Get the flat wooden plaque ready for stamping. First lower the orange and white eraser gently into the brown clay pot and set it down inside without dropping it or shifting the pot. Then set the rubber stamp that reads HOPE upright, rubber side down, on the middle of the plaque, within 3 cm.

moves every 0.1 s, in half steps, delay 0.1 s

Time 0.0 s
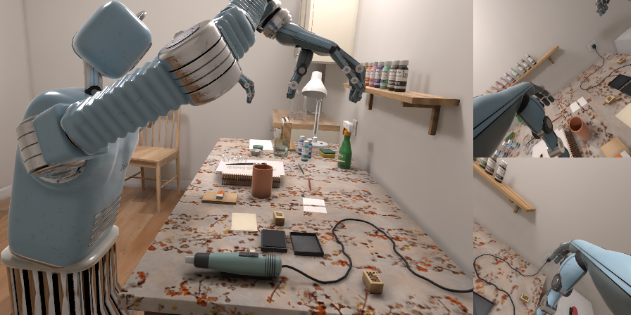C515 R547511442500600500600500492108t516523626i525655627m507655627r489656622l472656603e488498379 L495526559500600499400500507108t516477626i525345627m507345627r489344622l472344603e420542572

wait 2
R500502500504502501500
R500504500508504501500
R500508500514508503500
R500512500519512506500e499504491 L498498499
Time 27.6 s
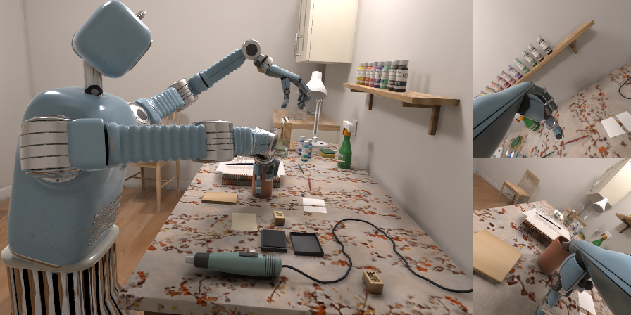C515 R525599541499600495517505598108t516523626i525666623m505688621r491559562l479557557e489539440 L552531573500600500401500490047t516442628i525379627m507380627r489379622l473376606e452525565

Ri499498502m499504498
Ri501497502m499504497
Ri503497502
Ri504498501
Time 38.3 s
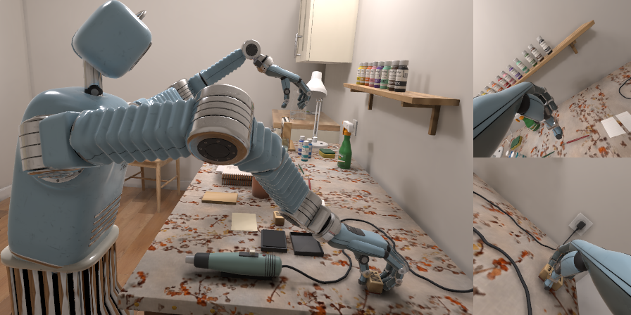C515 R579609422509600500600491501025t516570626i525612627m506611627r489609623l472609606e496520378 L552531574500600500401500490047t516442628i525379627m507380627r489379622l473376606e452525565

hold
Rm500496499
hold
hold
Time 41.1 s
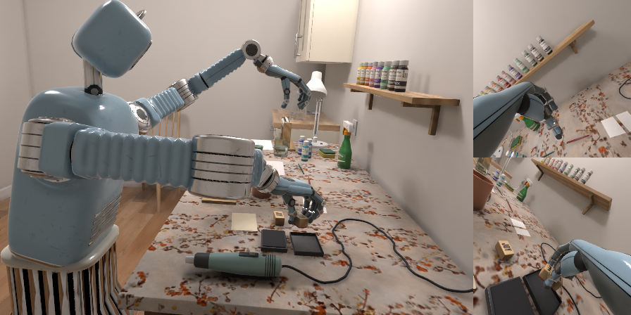C515 R541595474508600504584491554024t517571626i525612628m507611627r489609623l472609606e497535378 L552531574500600500401500490047t516442628i525379627m507380627r489379622l473376606e452525565

R430498593500472500500
R429498596500472500500
R428498598502472501500
R429498596502472501500e507500569
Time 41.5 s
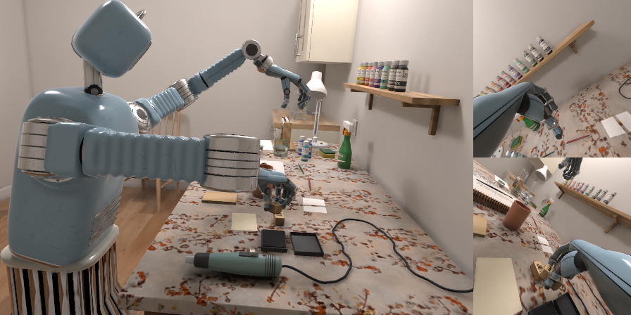C515 R525595496506600506570492571024t517571626i525612628m507611627r489609623l472609606e500537391 L552531574500600500401500490047t516442628i525379627m507380627r489379622l473376606e452525565

R430500593500472500500e503496572
R432498594500472500500e501498574
R432498594502472501500e496500574
R432498594503472499500e491498576
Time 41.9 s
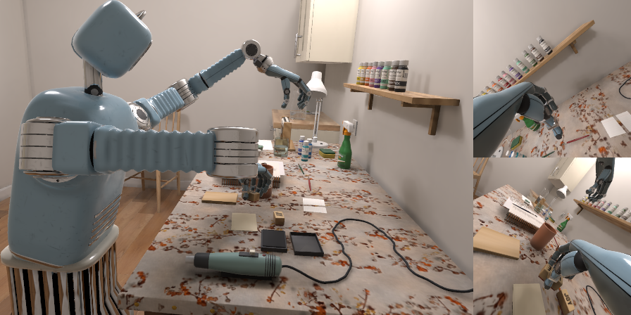C515 R512595514505600506556492582024t517571626i525612628m507611627r489609623l472609606e500536404 L552531574500600500401500490047t516442628i525379627m507380627r489379622l473376606e452525565

R431498591503474499500e487498576
R431500591502474501500
R438504585502474501500
R450512571502478501500
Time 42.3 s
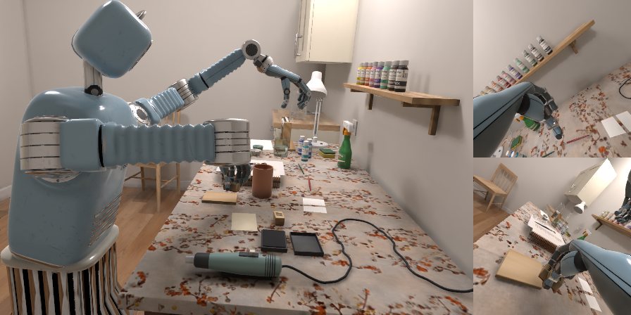C515 R497595534503600507538492592024t517571626i525612628m507611627r489609623l472609606e497536421 L552531574500600500401500490047t516442628i525379627m507380627r489379622l473376606e452525565

R462524552503482499500
R477536532503488499500
R489540517502492501500
R497534507i499491498
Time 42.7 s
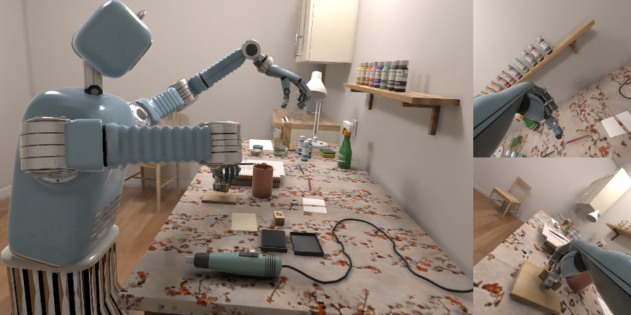C515 R489601545502600508526492596024t517571626i525612628m507611627r489609623l472609606e493539432 L552531574500600500401500490047t516442628i525379627m507380627r489379622l473376606e452525565

R499522502
R499512497501500498500e499504502
R499504497e499498502
hold
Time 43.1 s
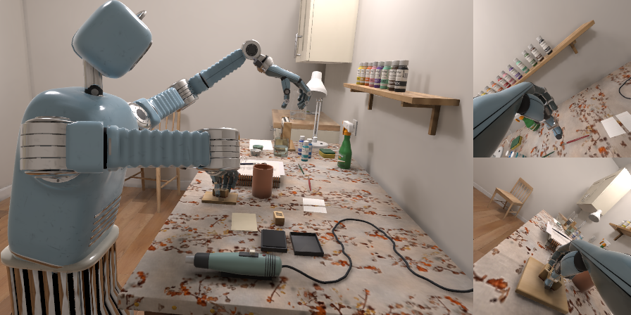C515 R489606545502600508525491596024t517571626i525612627m507611627r489609623l472609606e492542433 L552531574500600500401500490047t516442628i525379627m507380627r489379622l473376606e452525565

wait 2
Rt501505499i499494499m500498499r500499499
Rt500501500i500499500m500499500r500499500
R500502500t500498500i500502500m500502500r500502500l500502500
Rt500496500i500504500m500504500r500504500l500504500
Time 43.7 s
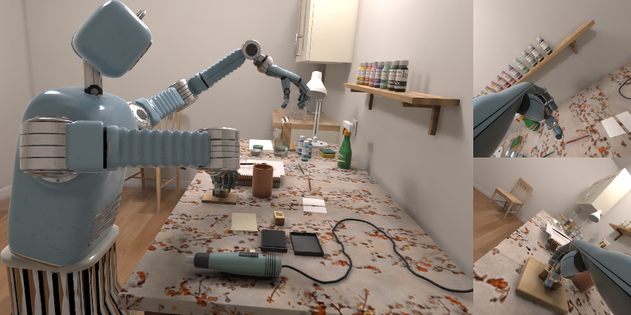C515 R489606545502600508525491596026t517570626i525613628m507611627r489610623l472609606e492542433 L552531574500600500401500490047t516442628i525379627m507380627r489379622l473376606e452525565

Rt500491501i500508500m500508500r500508500l500511500
Rt500483502i500512500m500512500r500514500l500517500
Rt499482501i500507500m500509500
Rt499491501
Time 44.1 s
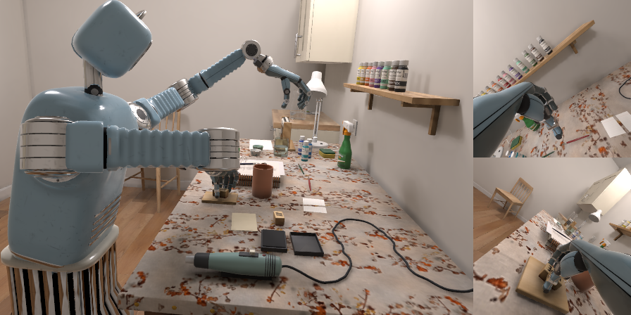C515 R489606545502600508525491596050t517557628i525624628m507622627r489622623l472624607e492543433 L552531574500600500401500490047t516442628i525379627m507380627r489379622l473376606e452525565

Rt500499500
hold
Rt500502500
hold
Rt500501500
hold
R499494497
